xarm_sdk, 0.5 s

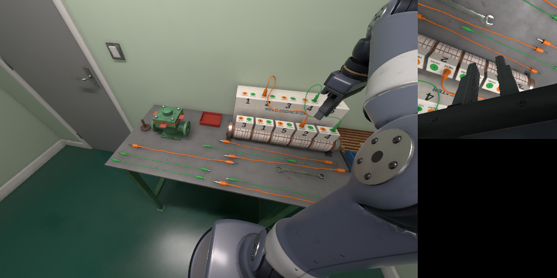R 432 -105 1184, 3 3 -100, -65 76 0, 25. Base. Head 12 48. Camera 17 169 1453, 65 14 -74, 21 -98 0
arm.set_servo_cartesian([432.2, -105.4, 1184.2, 179.8, 2.5, -139.4])
arm.set_gripper_position(197)
base.move(0.0, 0.0, 0.0)
head.move(12.0, 48.0)

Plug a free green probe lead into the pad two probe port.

arm.set_servo_cartesian([384.2, -150.9, 1123.8, 179.8, -12.7, -123.2])
base.move(0.1, 0.0, 0.0)
